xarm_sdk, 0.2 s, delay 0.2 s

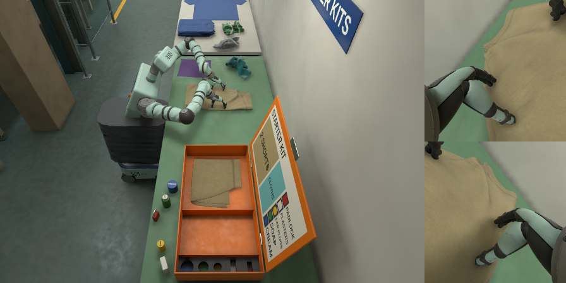R 624 -105 15, 1 0 -100, 100 -1 1, 75, tips 12 -4 105, 17 83 105, 3 83 105. L 626 88 18, 0 -1 -100, -100 1 0, 75, tips 12 5 104, 18 -83 105, 4 -83 106. Base. Camera 553 -1533 1238, 1 67 -74, 100 -2 0
right.set_servo_cartesian([624.0, -104.6, 15.1, 179.4, -0.1, 89.7])
right.set_gripper_position(792)
right.move_thumb(12.3, -4.2, 104.6)
right.move_index(17.5, 83.4, 105.3)
right.move_middle(3.3, 83.4, 105.2)
left.set_servo_cartesian([626.4, 88.1, 18.4, -179.9, -0.3, -90.7])
left.set_gripper_position(792)
left.move_thumb(12.4, 4.6, 104.3)
left.move_index(17.7, -82.9, 105.0)
left.move_middle(3.5, -83.5, 105.8)
base.move(0.0, 0.0, 0.0)

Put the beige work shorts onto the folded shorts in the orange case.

right.set_servo_cartesian([624.3, -105.3, 11.7, 179.9, -0.1, 89.6])
right.set_gripper_position(800)
right.move_thumb(13.3, -5.2, 104.6)
right.move_index(17.8, 82.6, 105.4)
right.move_middle(2.8, 83.9, 105.7)
left.set_servo_cartesian([626.0, 88.2, 15.8, -180.0, -0.3, -90.7])
left.move_thumb(12.6, 4.3, 104.4)
left.move_index(17.6, -82.9, 105.0)
left.move_middle(3.5, -82.7, 104.7)
